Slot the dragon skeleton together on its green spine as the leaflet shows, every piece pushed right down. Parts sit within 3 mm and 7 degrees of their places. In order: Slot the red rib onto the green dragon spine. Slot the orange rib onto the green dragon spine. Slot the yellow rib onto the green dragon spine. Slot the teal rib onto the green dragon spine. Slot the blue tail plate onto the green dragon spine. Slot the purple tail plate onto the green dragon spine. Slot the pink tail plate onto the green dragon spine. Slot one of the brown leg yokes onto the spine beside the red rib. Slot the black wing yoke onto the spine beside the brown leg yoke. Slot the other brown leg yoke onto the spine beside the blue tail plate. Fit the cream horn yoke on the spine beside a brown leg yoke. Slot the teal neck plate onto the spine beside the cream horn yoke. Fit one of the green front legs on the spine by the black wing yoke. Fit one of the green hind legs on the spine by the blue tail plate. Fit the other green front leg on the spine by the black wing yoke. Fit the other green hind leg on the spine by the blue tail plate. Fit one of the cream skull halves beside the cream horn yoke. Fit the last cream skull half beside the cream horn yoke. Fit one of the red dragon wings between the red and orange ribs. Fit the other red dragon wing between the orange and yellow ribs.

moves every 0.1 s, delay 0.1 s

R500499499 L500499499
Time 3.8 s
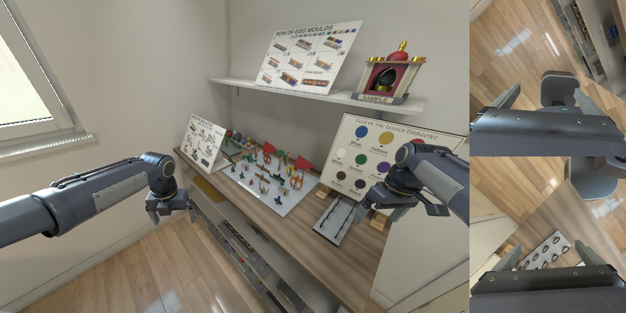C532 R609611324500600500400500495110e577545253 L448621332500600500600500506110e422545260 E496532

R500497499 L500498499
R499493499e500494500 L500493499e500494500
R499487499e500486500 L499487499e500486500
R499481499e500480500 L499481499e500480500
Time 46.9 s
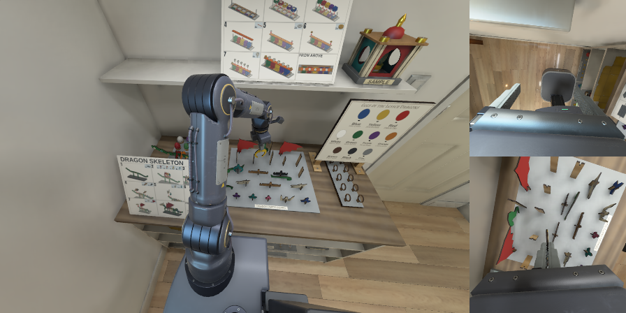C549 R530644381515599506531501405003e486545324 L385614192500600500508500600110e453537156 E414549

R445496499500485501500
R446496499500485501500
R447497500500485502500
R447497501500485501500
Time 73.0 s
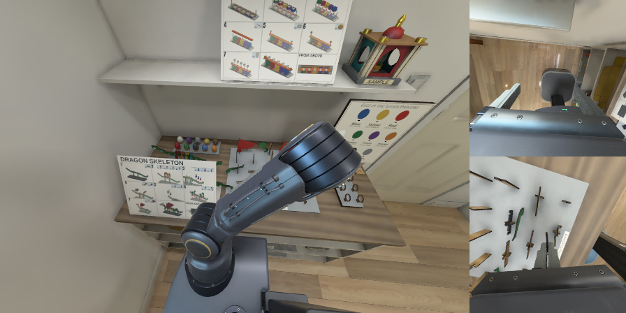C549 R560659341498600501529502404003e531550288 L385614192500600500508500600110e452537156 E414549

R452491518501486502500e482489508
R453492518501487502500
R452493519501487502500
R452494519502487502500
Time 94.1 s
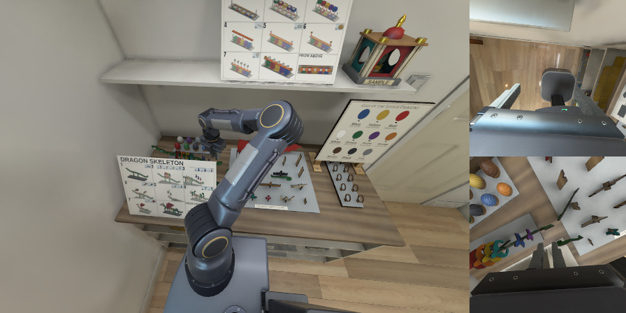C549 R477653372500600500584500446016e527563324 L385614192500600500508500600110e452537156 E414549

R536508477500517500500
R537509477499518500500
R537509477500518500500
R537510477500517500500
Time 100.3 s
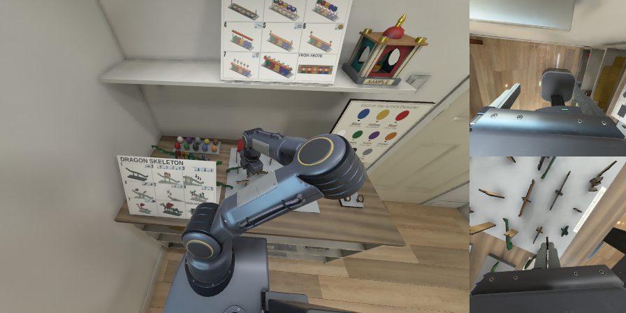C549 R514657352500600499550499413003e540558290 L385614192500600500508500600110e452537156 E414549

R461495524501483500500
R461496524501483500500
R464497523500483501500
R464499523500482501500
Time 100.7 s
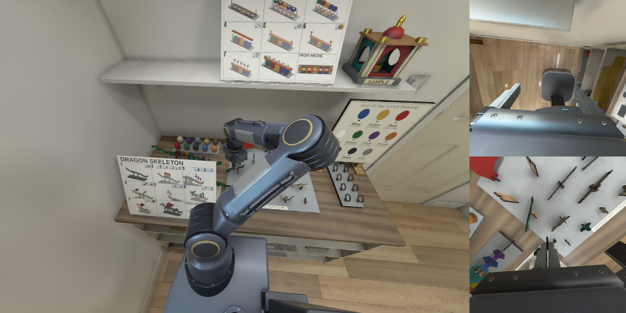C549 R497655362500600499571500429003e536559305 L385614192500600500508500600110e452537156 E414549

R466500521500483500500
R468501520501483500500
R471503518501482500500
R474505516500483500500
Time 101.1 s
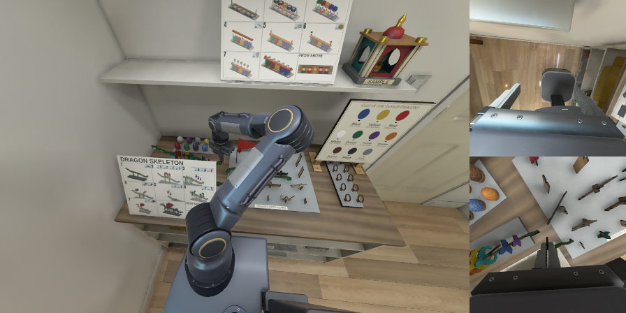C549 R483655372500600499587500450003e531563320 L385614192500600500508500600110e453537156 E414549

R479507513500485500500
R483509510501485500500
R489509507501488500500
R494508503500491500500
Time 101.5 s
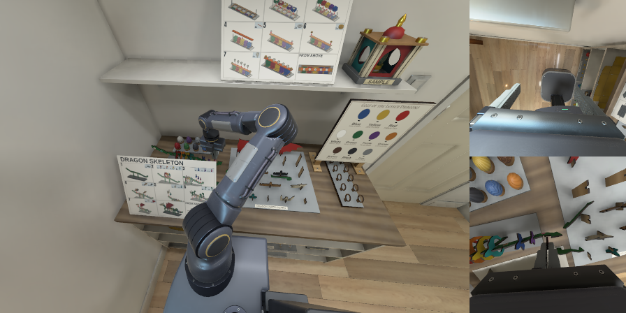C549 R474658378500600499595500470003e527569331 L385614192500600500508500600110e453537156 E414549

R498508501500495500500
R500507500
R500504499
hold
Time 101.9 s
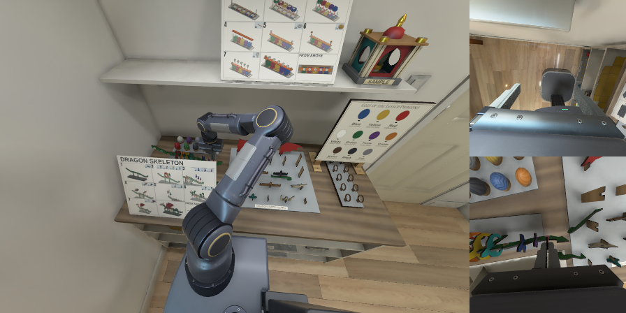C549 R471662380501600499598499481003e526573334 L385614192500600500508500600110e453537156 E414549

hold
R501499499
hold
hold
R501499498
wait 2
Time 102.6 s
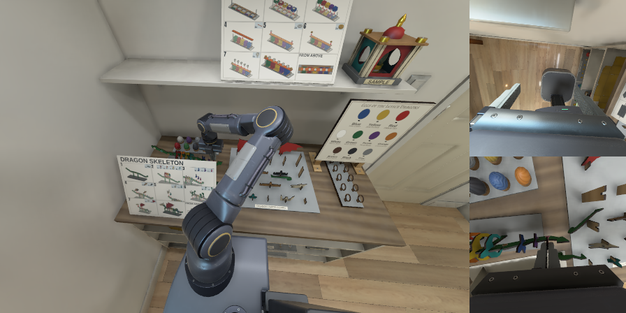C549 R471663379500600499598499481003e526573334 L385614192500600500508500600110e452537156 E414549

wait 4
R501500499501499501500
R500502499
R500504498
R500506499
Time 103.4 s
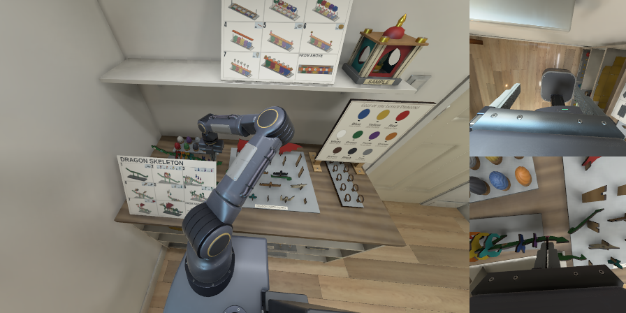C549 R471663379500600500598500482003e527573334 L385614192500600500508500600110e452537156 E414549

R500508499
R501508499
R501508499
R500507499
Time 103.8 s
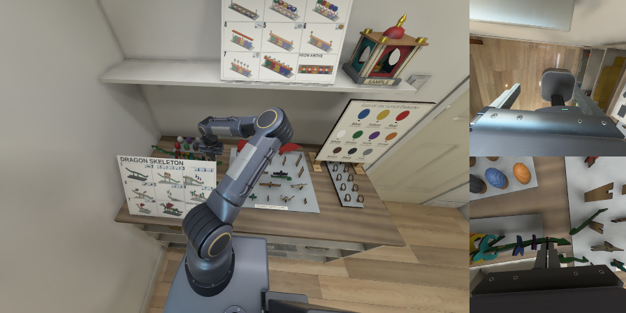C549 R471667379500600500598500482003e527574335 L385614192500600500508500600110e453537156 E414549

R500507499
R500505500
hold
hold
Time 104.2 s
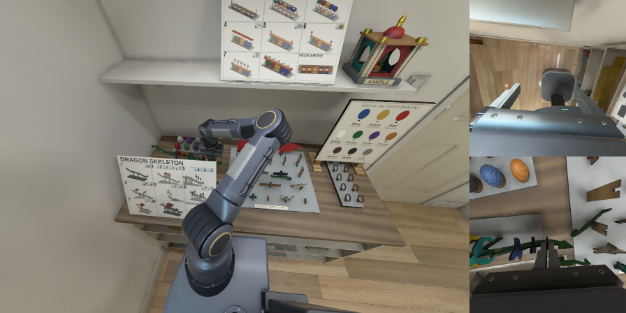C549 R471670379500600500598500482003e527576336 L385614192500600500508500600110e452537156 E414549

R501500499500500500510
hold
hold
hold
R501499500
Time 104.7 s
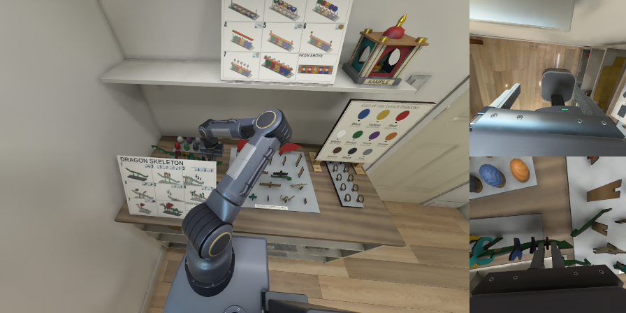C549 R471670379500600500598500482013e527576336 L385614192500600500508500600110e452537156 E414549

hold
R500499499
hold
hold
hold
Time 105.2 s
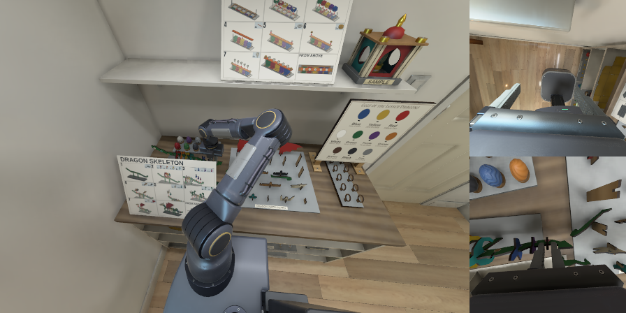C549 R471670379500600500598500482013e527576336 L385614192500600500508500600110e452537156 E414549

R501487499
R501475499501501500500
R503470498501507499500
R506471497500513499500
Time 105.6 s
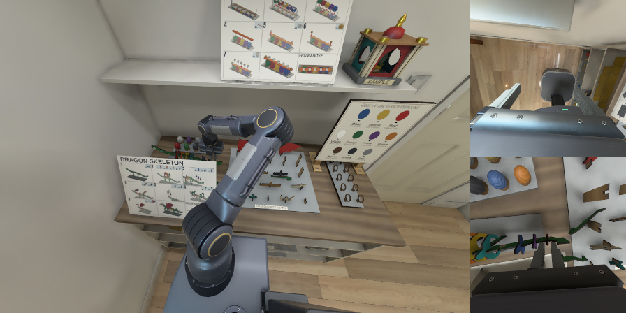C549 R471665379500600500598500481013e527573334 L385614192500600500508500600110e452537156 E414549

R511476496500516498500
R517482494500517498503e502486484
R522489491500517498500
R526495490500517498500
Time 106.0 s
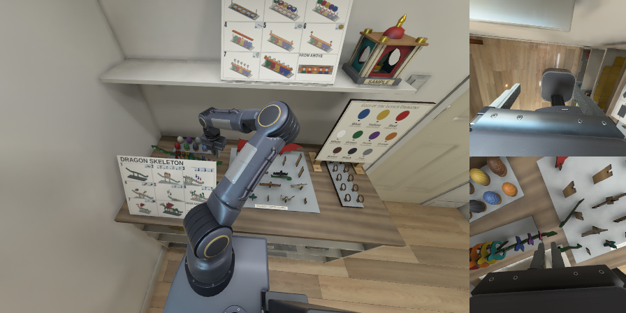C549 R477654377503600500590498457013e527565327 L385614192500600500508500600110e453537156 E414549

R529500490500517498500
R532503489501517498500
R534505488501517498500
R534507488501516498500
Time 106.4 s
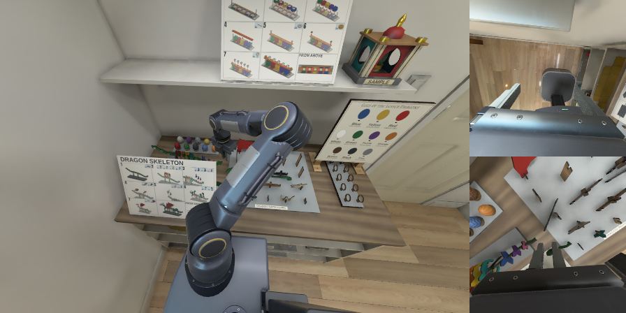C549 R490654373506600500576496435016e529560319 L385614192500600500508500600110e452537156 E414549

R534508488501517498500
R535508488501517498500
R536509487501517497500
R536510488502517497500
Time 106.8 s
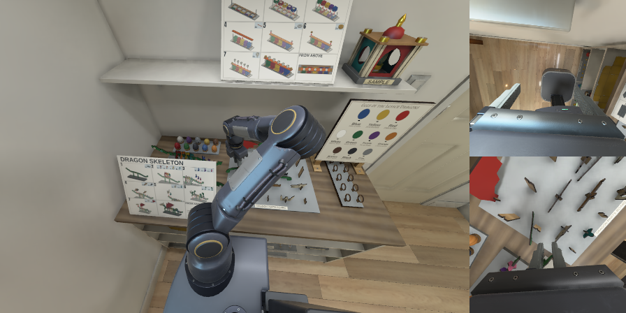C549 R505658367509600500556495417016e532558311 L385614192500600500508500600110e452537156 E414549

R536510488502517498500
R536510487502517498500
R536511487502517498500
R535512488502517498500
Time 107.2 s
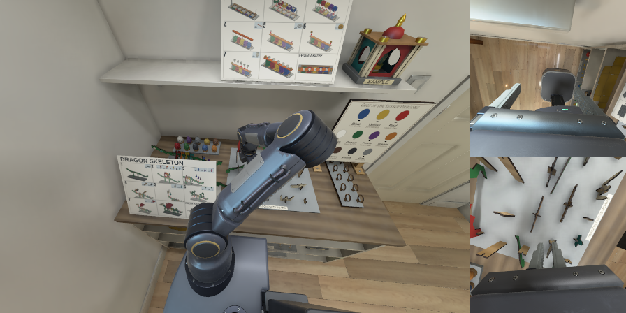C549 R521663362512599500533496406016e534556304 L385614192500600500508500600110e452537156 E414549

R535513488502517498500
R536514488502517497500
R533514489502515497500
R530513490502514498500
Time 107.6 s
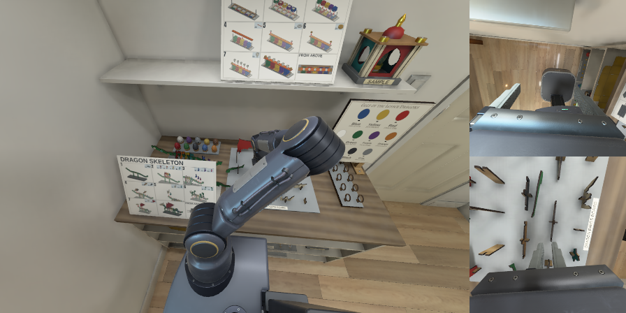C549 R534668358515599499511498401016e536558301 L385614192500600500508500600110e452537156 E414549

R524512491502512499500
R518511493502509499500
R510509496501505499500
R503507499
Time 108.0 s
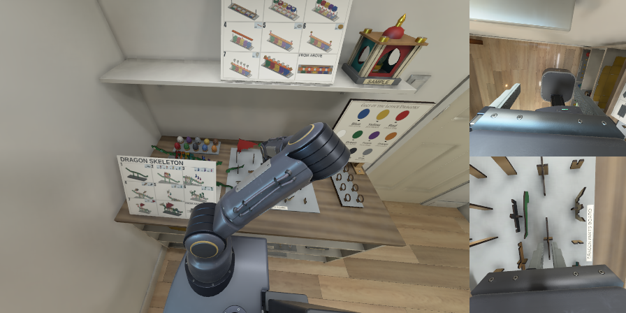C549 R545674354517599499493501400016e539560300 L385614192500600500508500600110e452537156 E414549

R500504500
hold
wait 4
R499500500
hold
